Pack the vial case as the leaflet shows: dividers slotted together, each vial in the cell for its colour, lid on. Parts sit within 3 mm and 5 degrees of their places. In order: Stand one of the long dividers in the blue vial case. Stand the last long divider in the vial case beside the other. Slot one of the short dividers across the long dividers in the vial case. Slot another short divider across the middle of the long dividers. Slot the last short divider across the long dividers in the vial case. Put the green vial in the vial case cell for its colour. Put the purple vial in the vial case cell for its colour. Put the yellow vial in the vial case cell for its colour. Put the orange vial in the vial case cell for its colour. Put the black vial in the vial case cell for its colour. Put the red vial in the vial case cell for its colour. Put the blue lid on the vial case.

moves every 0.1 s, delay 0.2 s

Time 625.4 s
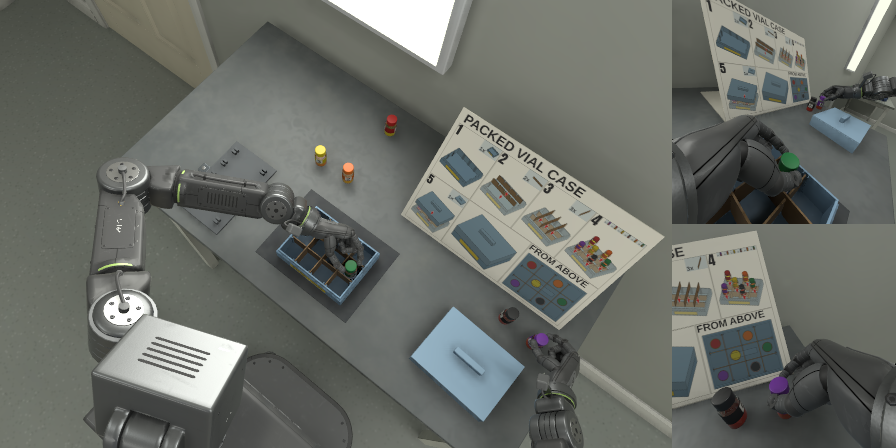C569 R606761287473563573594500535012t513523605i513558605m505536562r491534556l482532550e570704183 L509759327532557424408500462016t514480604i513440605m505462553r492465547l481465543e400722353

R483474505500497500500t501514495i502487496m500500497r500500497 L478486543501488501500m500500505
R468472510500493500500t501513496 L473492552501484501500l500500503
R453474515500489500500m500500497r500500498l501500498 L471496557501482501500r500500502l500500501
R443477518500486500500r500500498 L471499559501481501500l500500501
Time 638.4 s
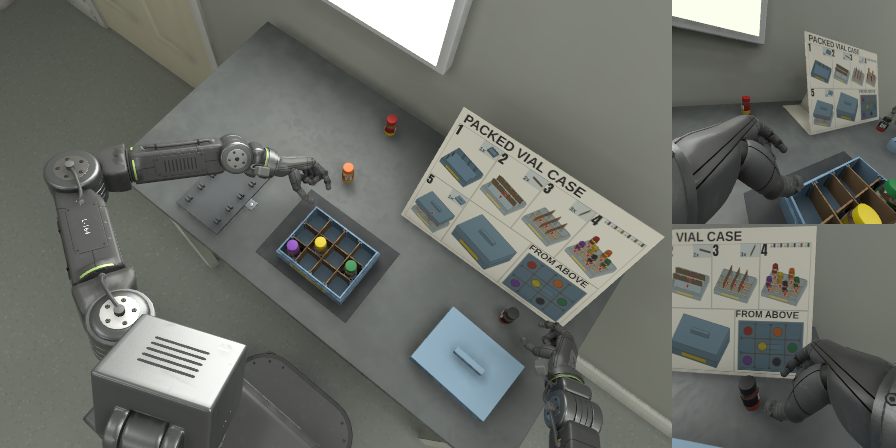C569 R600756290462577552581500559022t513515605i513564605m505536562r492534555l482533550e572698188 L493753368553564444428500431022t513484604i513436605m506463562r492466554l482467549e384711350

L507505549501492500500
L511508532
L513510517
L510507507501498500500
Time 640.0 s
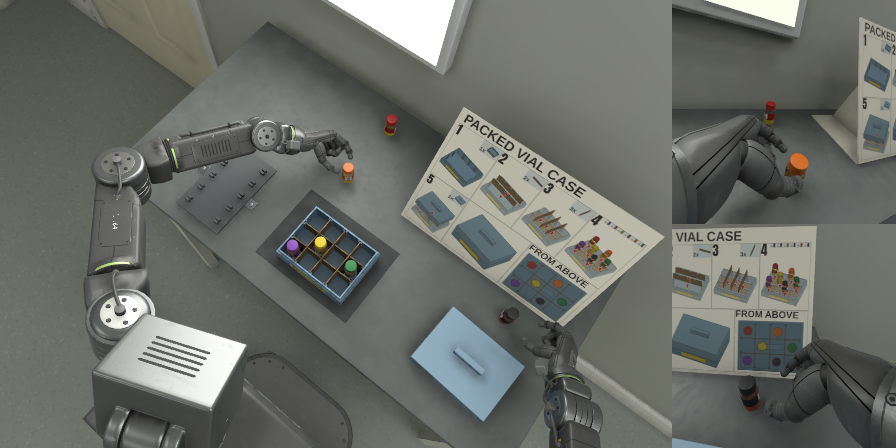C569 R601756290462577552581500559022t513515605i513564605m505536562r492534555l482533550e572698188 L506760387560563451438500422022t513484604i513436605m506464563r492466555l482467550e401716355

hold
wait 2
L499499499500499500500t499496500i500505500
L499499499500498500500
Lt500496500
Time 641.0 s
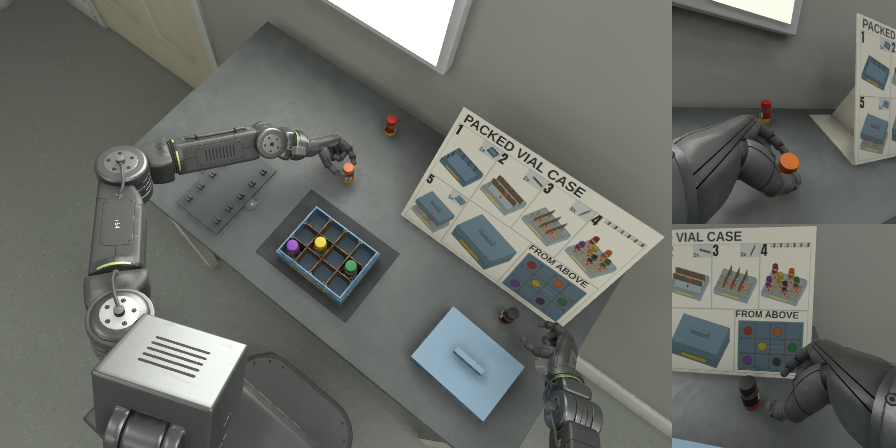C569 R600756290462577552581500559022t513515605i513564605m505536562r492534555l482533550e572698188 L508761385561563452439500421015t513480604i513441605m506464563r492466555l482467550e402716356

L499498499t500499500i500502500
L499490499t500494498i501506498m500500499r500500499l500500499
L499481496t501489497i502511496m500500497r500500498l500500498e499486503
L499474483t501487496i502512496l501500498e494477503
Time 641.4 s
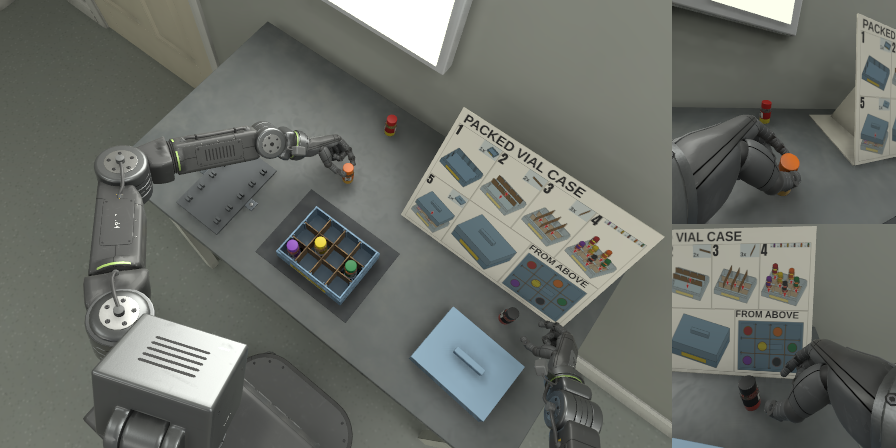C569 R600756290462577552581500559022t513515605i513564605m505536562r492534555l482533550e572698188 L508760385561563452439500421012t513479605i512444606m506464563r492466555l482467550e402716356

L499472468t501487497i502512497m500500497r500500498l501500498e489469502
L499474452m500500497r500500498l501499498
L499477441500501500500r500500498
L499480434499502500500i501512496m500500497r500500498l500500498
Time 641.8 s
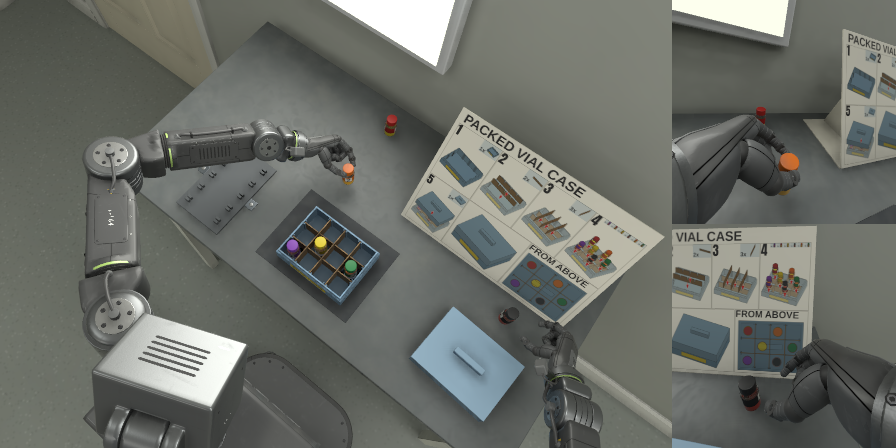C569 R600756290462577552581500559022t513515605i513564605m505536562r492534555l482533550e572698188 L508753379561563453439500421010t513477604i513445605m506463559r492466553l482467548e399709356

L499481432
L499484436m500500497r500500498l500500498
L499486443500501499500
L499491451
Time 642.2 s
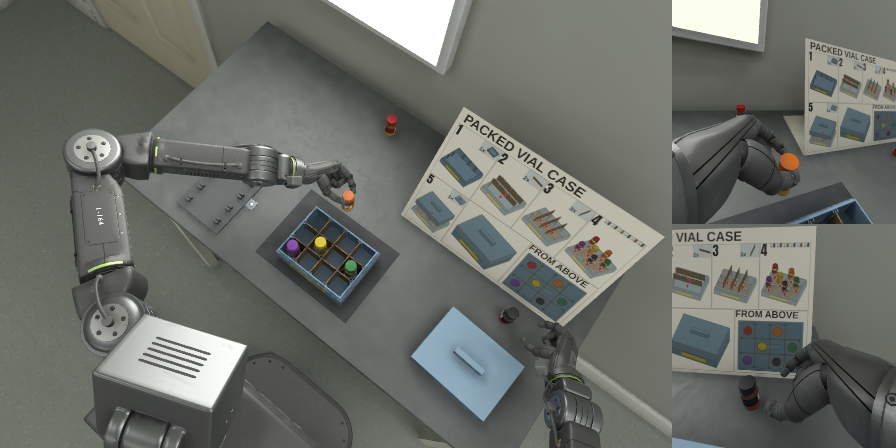C569 R600756290462576552581500559022t513515605i513564605m505536562r492534555l482533550e572698188 L508746359560563452438499421010t513477604i513445605m506463556r492466550l482467546e394701355

L499497460m500499498r500499498l500499498
L499505474
L499511486
L499510494
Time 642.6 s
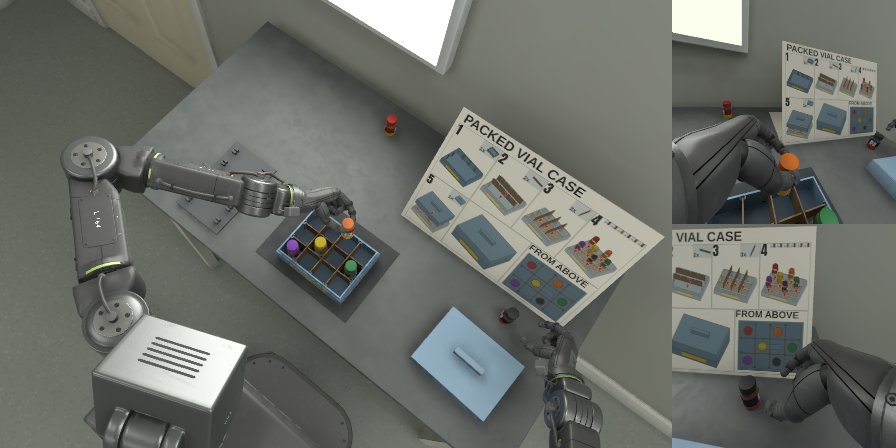C569 R600756290462577552581500559022t513515605i513564605m505536562r492534555l482533550e572698188 L507744343561563452438500422011t513477604i513445605m506463553r492465548l482466544e392706354

L499506498
Lr500499499
hold
hold
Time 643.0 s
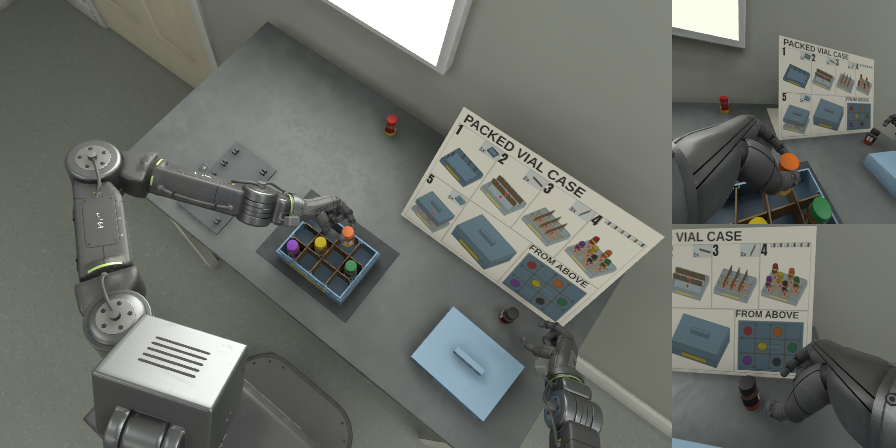C569 R600756290462577552581500559022t513515605i513564605m505536562r492534555l482533550e572698188 L507747341561563451438500422011t513477604i513445605m506462553r492465547l482465543e392708354

R493502506 L499507500
R488506514e505502511 L499514501501501500500
R482508520500499500500 L499521501
R481509523 L499523500
R482507521 L499522500
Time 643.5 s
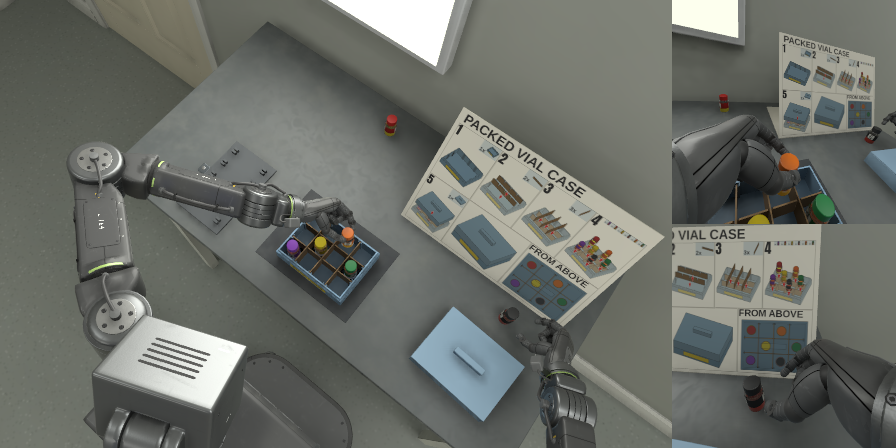C569 R598758293462577552581500559022t513515605i513564605m505536562r492534555l482533550e573698189 L507750341560563451437500422011t513477604i513445605m506462553r492464547l482465543e392710354

R486505517501500500500 L499519499e503509499
R490503510 L499516499e503507499
L499512499e502506499
Le501503500
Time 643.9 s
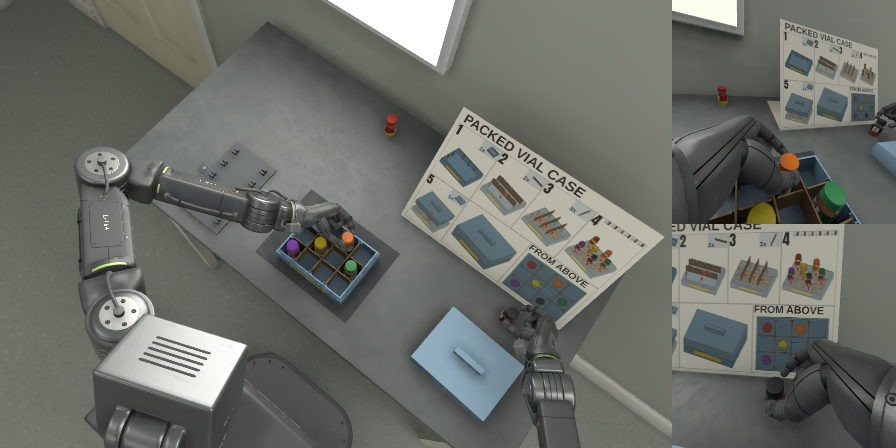C569 R593760300462576552580500560022t513515605i513564605m505536562r492534555l482533550e575699195 L508757341560563451437500422011t513477604i513445605m506462553r492464547l482465543e393714354

L499503499
hold
hold
R500499499500501500500t500503500i500497500 L499500499500498500500t501490498i502509498
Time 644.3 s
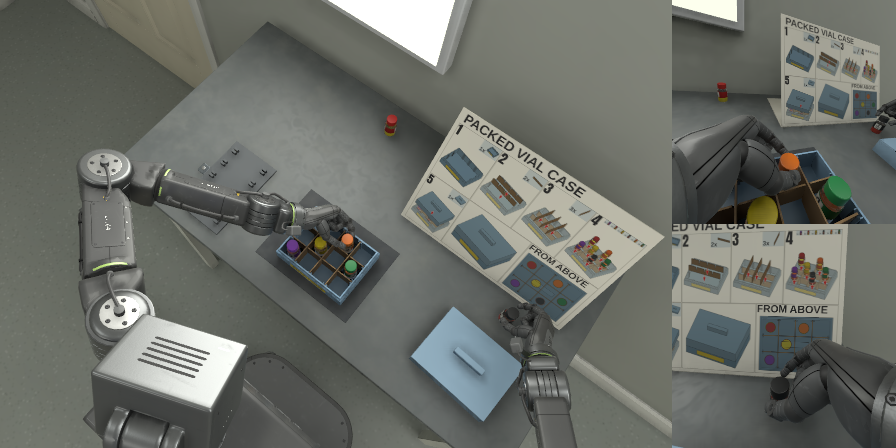C569 R593760300462576552580500559022t513515605i513564605m505536562r492534555l482533550e575699196 L507759341560563451437500422011t513477604i513445605m506462553r492464547l482465543e394715353

R500499499500502500500t500505500i500495500 L499500499500497500500t500497499i500503499
Rt500505500 Lt500501500i500499500
Rt500505500i500495500 L499500499500498500500
R499499500500501499500t500504500i500495500 Lt500502500i500498500
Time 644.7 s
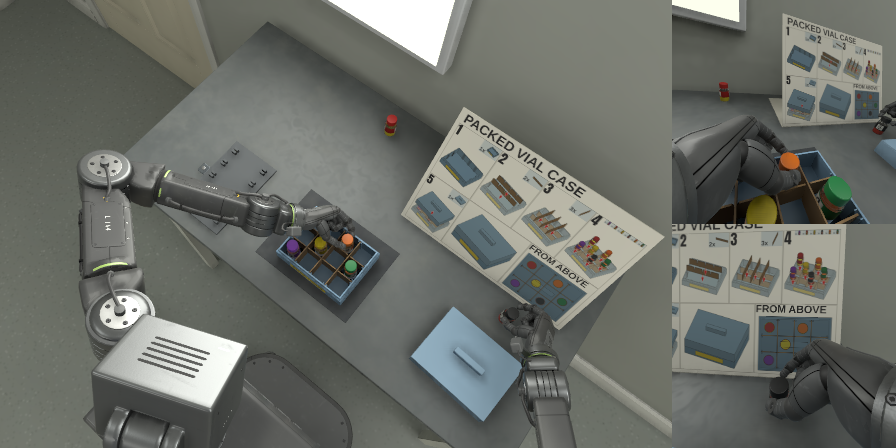C569 R593760300462576553581500558017t513518605i513560605m505536562r492534555l482533550e575699196 L507759341561563453438500421012t513478604i513444605m506462553r492464547l482465543e393715353

Rt500504500i500495500 L499498500t500502500i500498500
Rt500504500i500495500 L496491502500501499500t500506500i500494500m500500501r500501501l500500501
R499498499500500500500t500504499i500496499 L492482506500502499500m500501505r500502503l501502502
R498490499t500509497i501491497m500500498r500500498l500500498 L483477516500499499500m500502506r500501505l500502504
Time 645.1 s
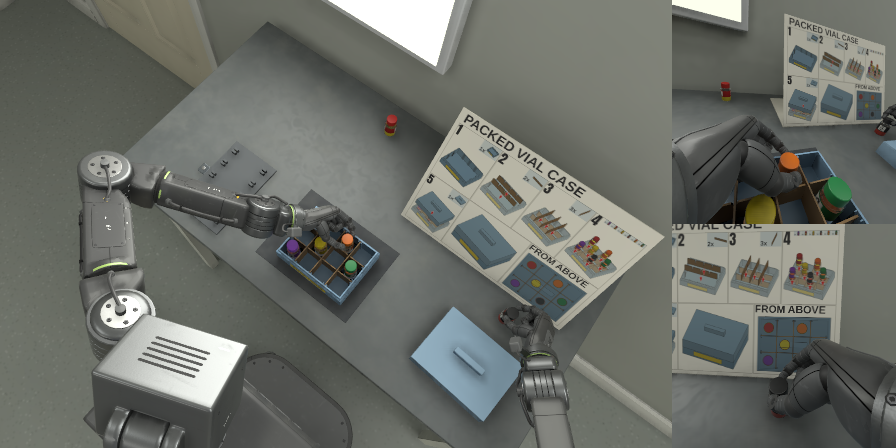C569 R593760300463576553582499558012t513522605i513557606m505536562r492534555l482533550e575699196 L507759341562563453439500420015t513480604i513442605m506462553r492464547l482465543e393716353

R495481500t501513496i502487496m500500497l501500498 L475475527500495499500i500498500m500501506l500501503
R484472504r500500497 L466478538499491499500m499500505r500500502l500500502
R470467508t501514496i502487496m500500497l501500498 L459481545499488498500r500500503l500500501
R456467512m500500497r500500498 L456484550499486498500l500500501
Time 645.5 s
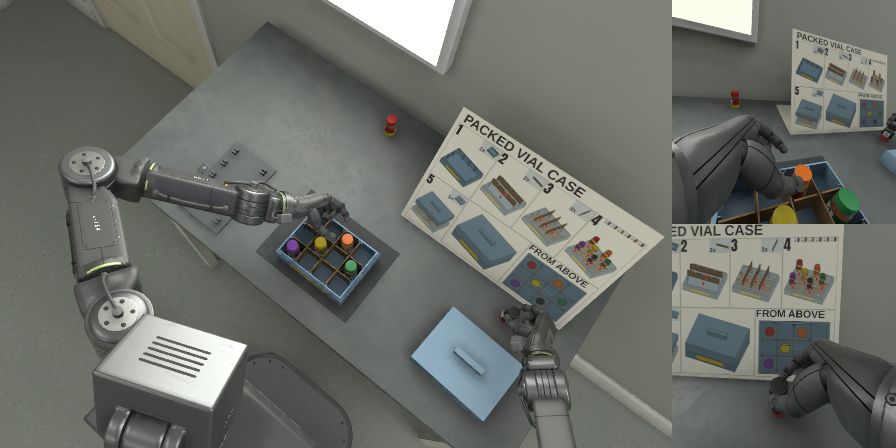C569 R592757300463576553582500558010t513523604i513555605m505536560r492534554l482533548e575699195 L502752348563563455441501419022t513485604i513437605m506464559r492466551l482467546e388711352

R445468515r500500498l500500498 L455486552499485498500l500500501
R440470516500499500500m500500497r500500498l500500498 L455487553499484498500m500500501r500500502l500500501
R438471517 L455487553500484498500l501500503
R437473517m500500498r500500498l500500498e505491526 L455487553500484498500
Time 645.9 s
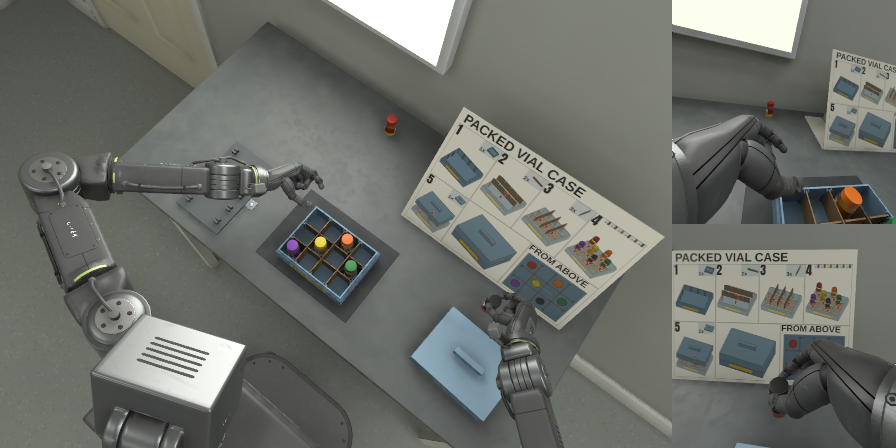C569 R578746305463577553582500558010t513523604i513555605m505536557r492534551l483533546e574698194 L488747365571561464455500411022t513485604i513437605m505464562r492466554l482467548e376705346

R435475517e506489533 L456487552499485498500
R434479516m500501498r500501498l500501499e506490538 L457487550499485498500
R433483515e505490545 L460488547499486498500
R432489514 L466490540500488499500
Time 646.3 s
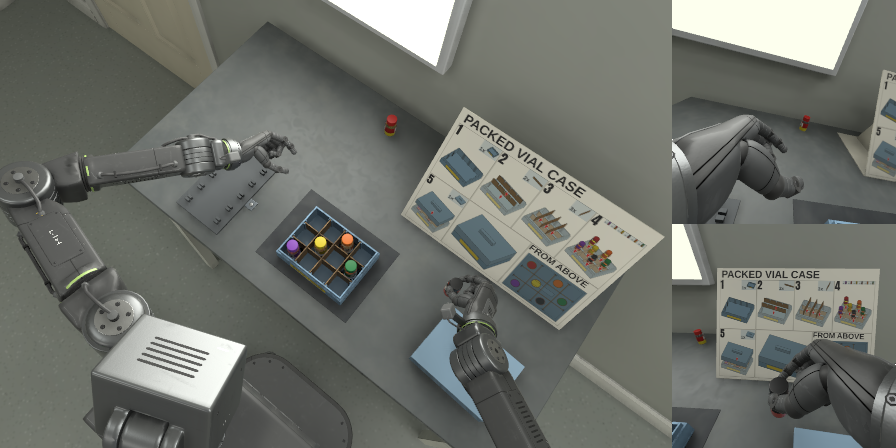C569 R557738311463577552581500558010t513523604i513555605m505536555r492534549l482533544e576695201 L474743383577559477471500404022t513485604i513436605m505464562r492466555l482467550e368702340

R431494514 L473491531500491499500
R431500513r499501499l500501499 L483494519500494499500
R431505512501499501500e490501570
R431509511e484497573
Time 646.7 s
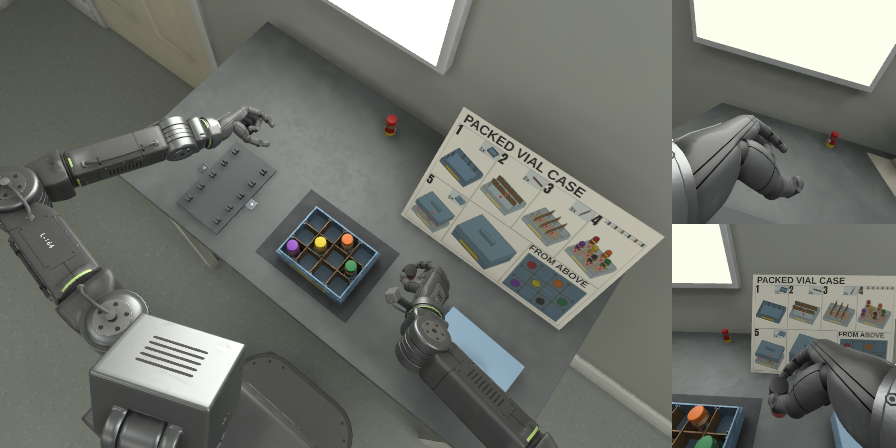C569 R535735316463577552581500558010t513523604i513555605m505537553r492534548l482534544e578693217 L464740396581557486483500401022t513485604i513436605m505464562r492466555l482467550e364700337

R432512510e474487577
R437513509500499500500e467480574
R443513508500499500500e462477567
R453515506e461480556
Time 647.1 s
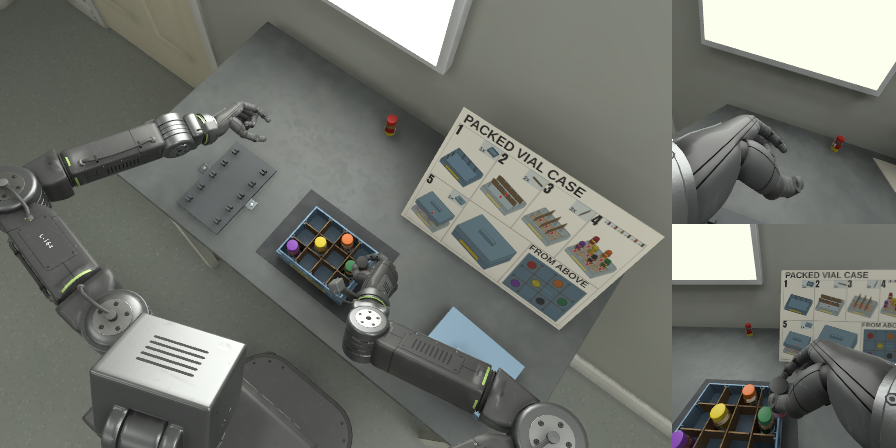C569 R512738321462576553581500559010t513523604i513555605m505537553r491535547l482535543e573692242 L462740398581557488485500401022t513485604i513436605m505464562r492466555l482467550e364700337

R463517504e464485545
R477518502e473488531
R488517500e480491520
R496512499e489493510
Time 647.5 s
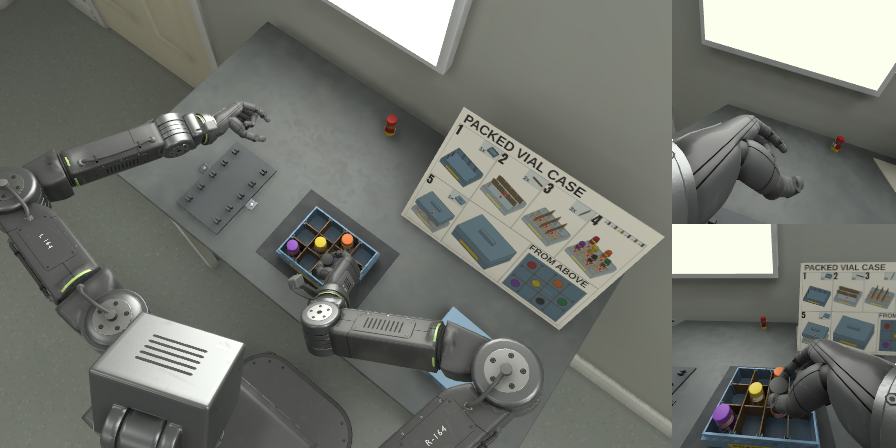C569 R497743324462576552581500559010t513523604i513555605m505537553r491535547l482535543e561685262 L462739398581557488485500401022t513485604i513436605m505464562r492466555l482467550e364701336

R500506498
hold
hold
hold
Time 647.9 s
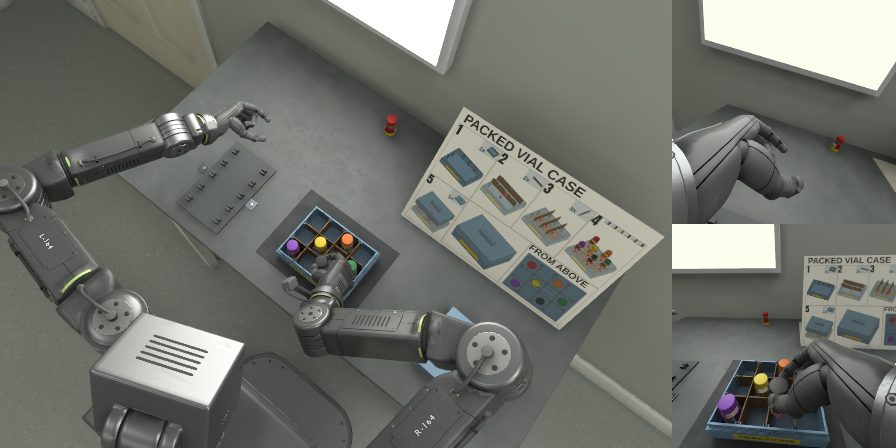C569 R495747324462576552581500559010t513523604i513555605m505537553r491535547l482535543e556682267 L462739398581557488485500401022t513485604i513436605m505464562r492466555l482467550e364701336

hold
hold
R501499498 L501499498
hold
R501500498
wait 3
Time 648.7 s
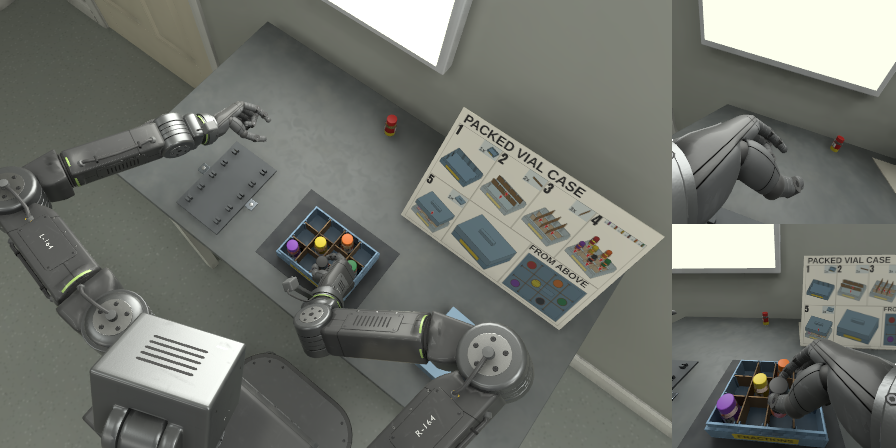C569 R495747324462576552581500559010t513523604i513555605m505537553r491535547l482535543e557682267 L463739398581557488485500401022t513485604i513436605m505464562r492466555l482467550e364701336

R500506498501500499500e495498505
R500514498501500498500e490497510
R501520498t502513497r500501499e490502511
R501522499501500498500
R501521498
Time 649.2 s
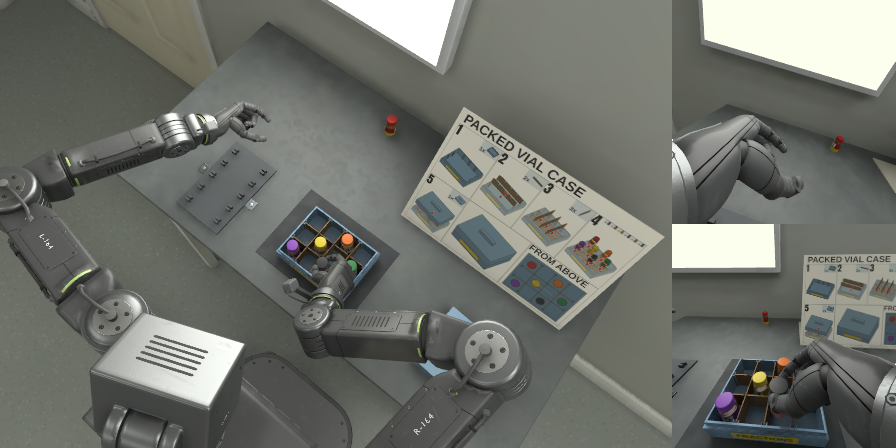C569 R495749324463576553581499559010t513523604i513555605m505537553r491535547l482535543e555682268 L463739398581557488485500401022t513485604i513436605m505464562r492466555l482467550e364701337

R500519498
R500515498
R500511498
R500507498
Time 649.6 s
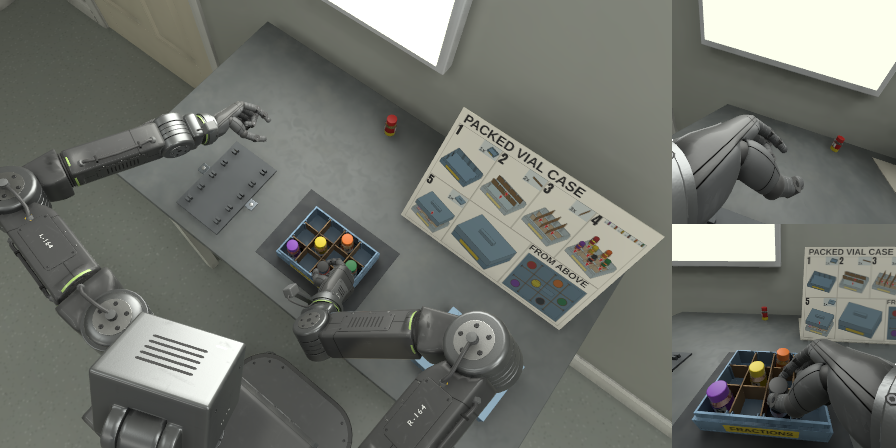C569 R495756324464577553581497559010t513523604i513555605m505537553r491536547l482535543e553685271 L463740398581557488485500401022t513485604i513436605m505464562r492466555l482467550e364701337

R500503499
hold
hold
R500500499500501500500t500510497i501490497 L508501502
